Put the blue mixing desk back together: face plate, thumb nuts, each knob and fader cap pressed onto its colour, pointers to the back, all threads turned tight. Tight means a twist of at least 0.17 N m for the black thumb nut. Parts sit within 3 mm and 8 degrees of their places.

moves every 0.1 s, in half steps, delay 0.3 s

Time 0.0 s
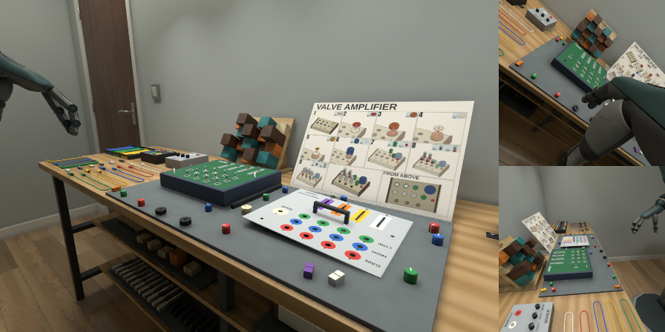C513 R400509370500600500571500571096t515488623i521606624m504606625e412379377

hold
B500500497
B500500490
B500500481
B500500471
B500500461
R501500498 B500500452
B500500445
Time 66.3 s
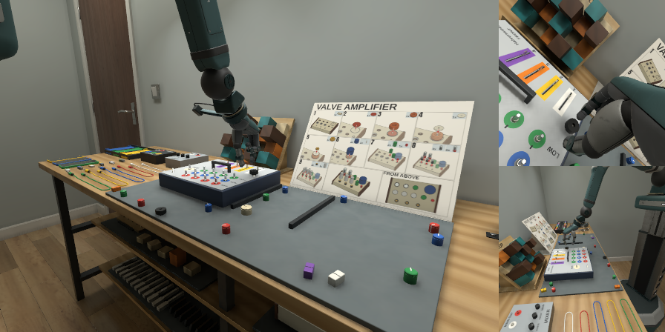C513 R492536429502600503560496580018t515524625i515570626m507543574e457403375

R410514440499490502500
R410514440499490502500
R412516441499488502500
R413518439500488500500
R417522444500486500500
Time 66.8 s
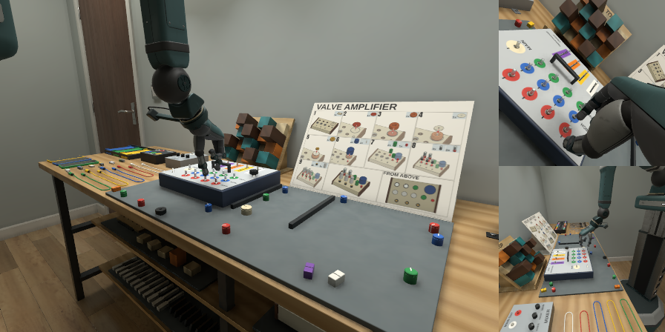C513 R469539413502600504553496585018t515524625i515570626m507543574e451400378

R426528452499488502500
R448532467499492502500
R473530482
R490518494500498500500
hold
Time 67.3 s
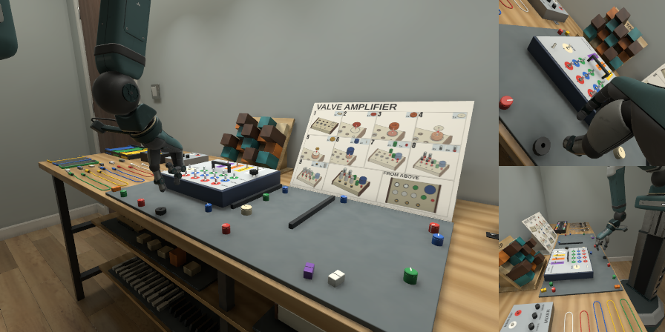C513 R449544399502600504544496590018t515524625i515570626m507543574e446406384

hold
hold
R499522502
R498544499
R498548499
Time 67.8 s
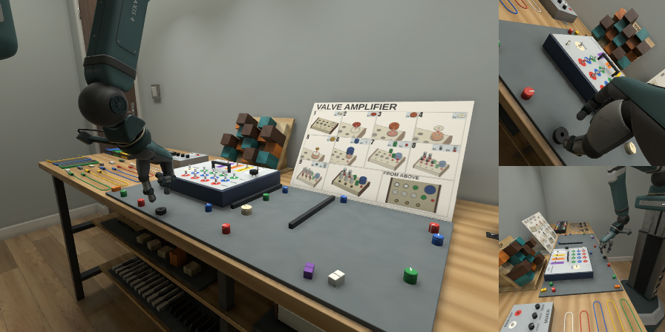C513 R445548396502600504542496591018t515524625i515570626m507543574e445411386

R500540500
R500522500
hold
R500500500
hold
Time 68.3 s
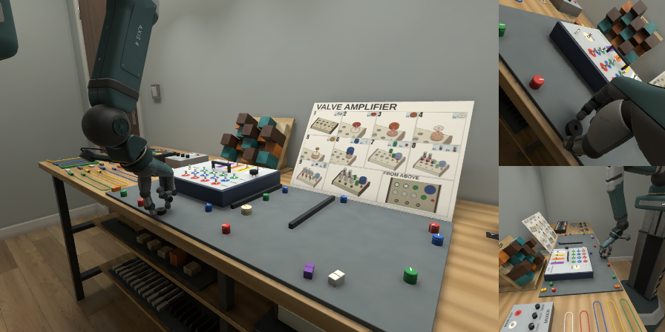C513 R445558396502600504542496591018t515524625i515570626m507543574e446421389

Rt500506500i500494500
hold
Rt500506500i500494500
Rt500505500i500494500
Rt500504499i500495499
Rt501508497i501492497m500500498
Ri501492497m500500497
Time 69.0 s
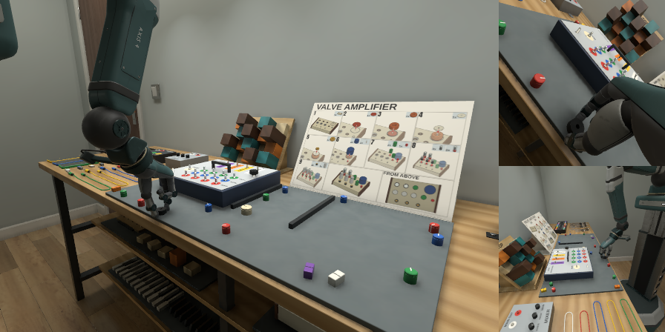C513 R445558396502600504542496591011t515528625i515565626m507543574e446422389

Rt501511497i502490497
Ri501491498m500500497
Rm500500497
Rm500500497
hold
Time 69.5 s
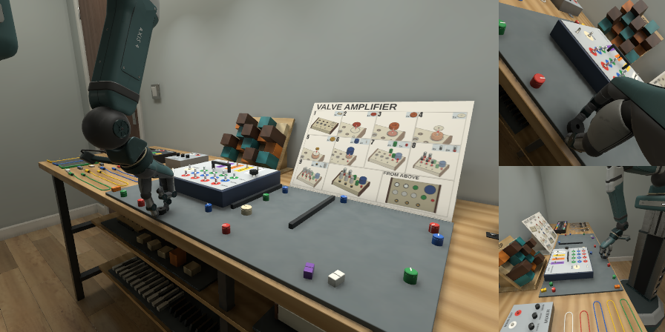C513 R445558396502600504542496591009t515529624i515563625m507543571e446422389

Rm500500497
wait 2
Rt500509498m500500497
R500498500
R499484502
R498466508500498500500i502490497m500501499
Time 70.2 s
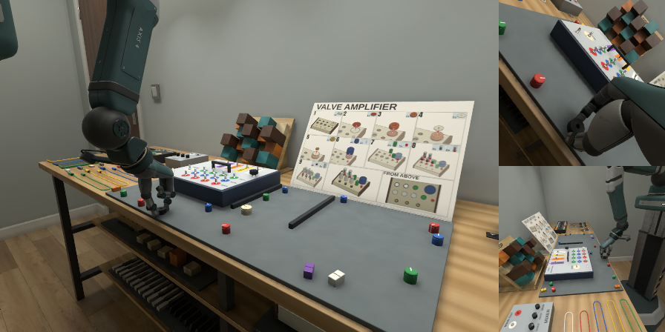C513 R445558396502600504542496591009t515530624i515564626m507543566e446422389

R495456532500494500500
R492454558500490500500
R489456582500488500500
R486460594499488502500
R484466602499488502500
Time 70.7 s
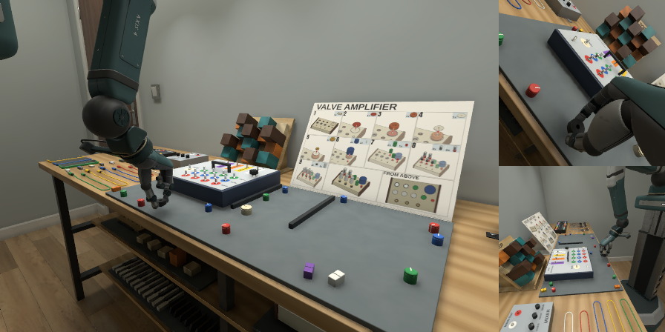C513 R445552399502600504540496592010t514529624i516563625m507544563e444415388

R483468604500488500500
R483470604500488500500
R482472601500490500500
R485480593502492501500
R487492581503494499500
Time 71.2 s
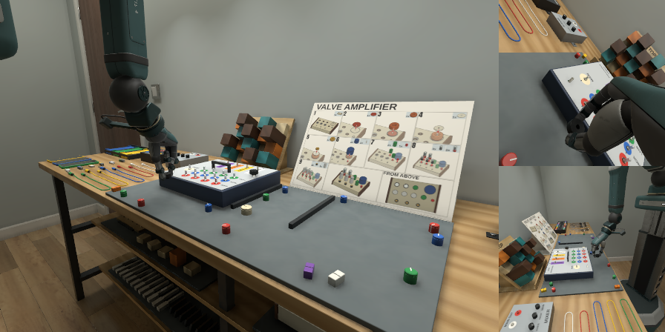C513 R441542424501600503530497595010t514529624i516563625m507544563e434403387

R490508552t502510498
R494516526500498500500
R498514508
R499504502
hold
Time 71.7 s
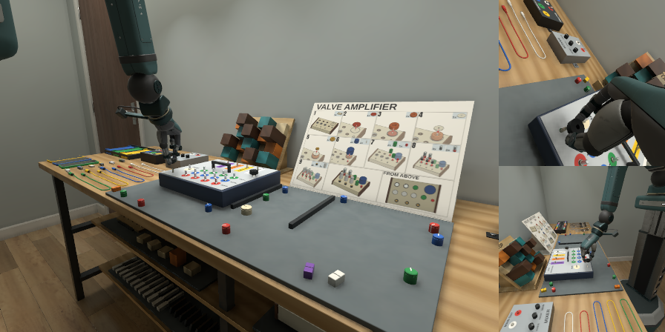C513 R438539447501600503523496597010t514529624i516563625m507544563e429404389

hold
R500504500
R500510500
R500512500
R500512500
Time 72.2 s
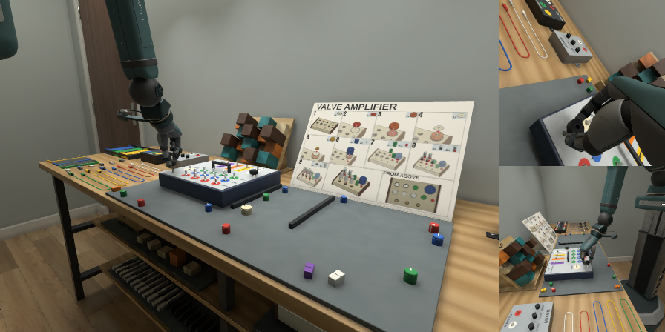C513 R438541448501600503522497597010t515529625i516563625m507544563e429405389

R500512500
R500514500
R500510500
hold
hold
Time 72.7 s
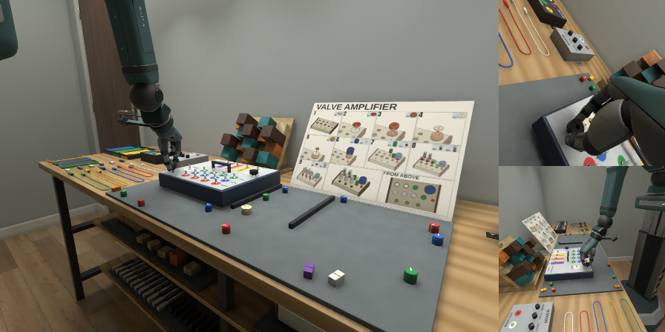C513 R438544448501600503522497597010t515529625i516563625m507544563e429408391

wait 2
Rt501505499i500496499
Rt500501500i500500501
Rt500498500i500502500
Rt500496500i500504500
Rt500495499i500505499m500500502
Rm500500506
Rt501499500
Rm499500506
R500498500m499500505
